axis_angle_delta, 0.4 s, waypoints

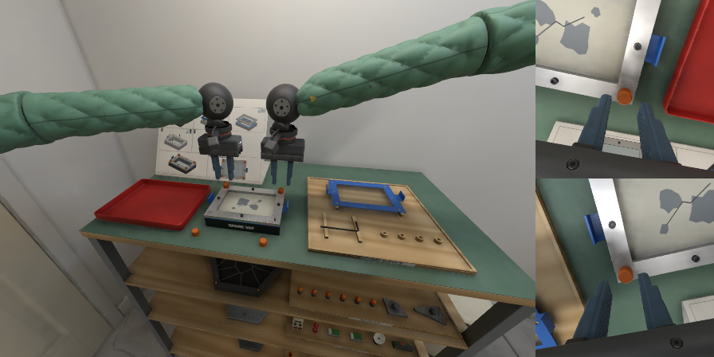R 622 -113 85, 0 0 -100, 30 96 0, 30. L 673 53 85, 0 0 -100, 30 96 0, 30. Base. Camera 150 -12 378, 85 -11 -51, -13 -99 0

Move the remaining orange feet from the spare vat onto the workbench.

right position: 0.1 0.1 -3.0; rotation: 0.19 0.55 0.81 0.4
left position: 0.1 0.0 -3.1; rotation: -0.72 0.24 0.65 0.4
base: 0.0 0.0 0.0
